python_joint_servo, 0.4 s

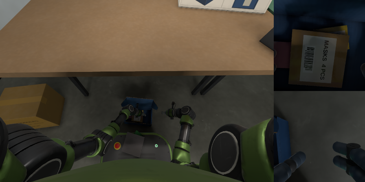R joints 23 -16 101 43 -85 63, 395 -263 210, 27 -3 -96, -10 -99 0, 40, tips 0 -29 145, 12 28 146, -12 28 146. L joints -26 7 53 50 -47 73, 435 -8 70, 19 -3 -98, -11 -99 1, 126, tips 0 72 145, 12 -71 146, -12 -72 147. Torso joints 123. Base. Head 0 60. Camera 98 -1 1111, 50 0 -87, 0 -100 0
right.servo_j([0.403, -0.286, 1.764, 0.743, -1.490, 1.102])
right.gripper.move(0.040)
right.move_thumb(0.000, -0.029, 0.145)
right.move_index(0.012, 0.028, 0.146)
right.move_middle(-0.012, 0.028, 0.146)
left.servo_j([-0.445, 0.114, 0.922, 0.880, -0.821, 1.281])
left.gripper.move(0.126)
left.move_thumb(0.000, 0.072, 0.145)
left.move_index(0.012, -0.071, 0.146)
left.move_middle(-0.012, -0.072, 0.147)
torso.move(0.123)
base.move(0.000, 0.000, 0.000)
head.move(-0.001, 1.049)

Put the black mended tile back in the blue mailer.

right.gripper.move(0.039)
left.servo_j([-0.520, -0.192, 1.585, 0.674, -0.950, 1.588])
left.move_thumb(0.000, 0.083, 0.141)
left.move_index(0.012, -0.082, 0.142)
left.move_middle(-0.012, -0.082, 0.142)
